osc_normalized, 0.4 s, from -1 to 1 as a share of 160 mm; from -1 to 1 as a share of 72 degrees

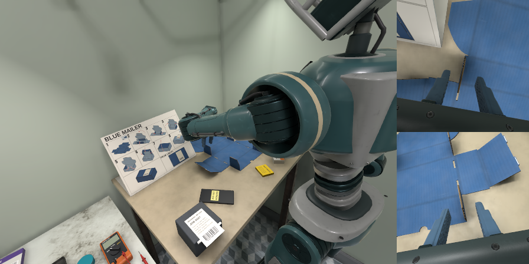R 414 -165 73, 65 14 -75, 21 -98 0, 44. L 588 95 77, 20 4 -98, 22 -98 0, 44. Base. Camera -188 521 615, 80 -39 -46, -48 -87 -10

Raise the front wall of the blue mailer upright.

[0.133, 0.055, -0.265, -0.001, 0.000, 0.007, 0.20, 0.049, 0.014, -0.215, -0.005, -0.002, 0.008, 0.19, 0.000, 0.000, 0.000]
